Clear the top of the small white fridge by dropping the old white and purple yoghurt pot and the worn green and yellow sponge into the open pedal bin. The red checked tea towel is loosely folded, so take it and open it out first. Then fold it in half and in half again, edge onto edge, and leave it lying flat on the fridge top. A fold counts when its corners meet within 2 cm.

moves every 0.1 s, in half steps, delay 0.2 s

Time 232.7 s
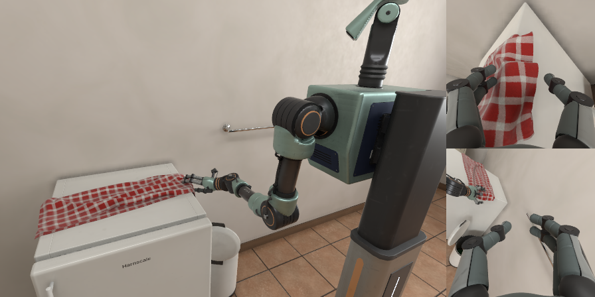C520 R592567547402517514499431572030t500476645i512523647m488523646e710579492 L465644511415531542548578541080t500549645i512452647m488451647e549611415

L498506496
L499498498m500504500
Lm500505500
Lm500506500
hold
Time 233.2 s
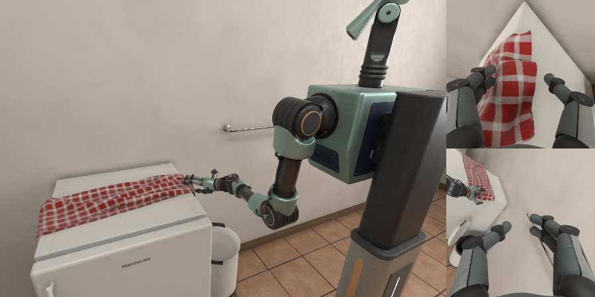C520 R592567547402517514499431572030t500476645i512523647m488523646e710579492 L465644511414531542548578540081t500549645i512452647m488450647e549611416

hold
Lm500506500
L497500495
L491500491502498499500
L486502487503498496500m500506500
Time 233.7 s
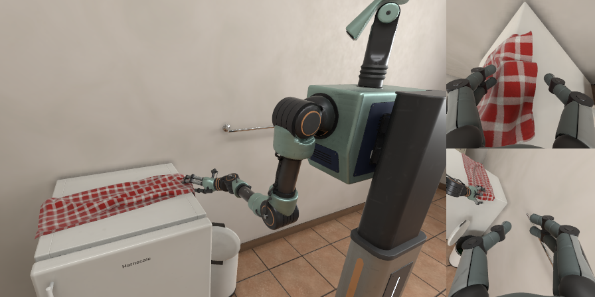C520 R592567547402517514499431572030t500476645i512523647m488523646e710579492 L465644511415531542548578540080t500549645i512452647m488451646e549611415

L480502484
L476502481
L473504480
L474504482
hold
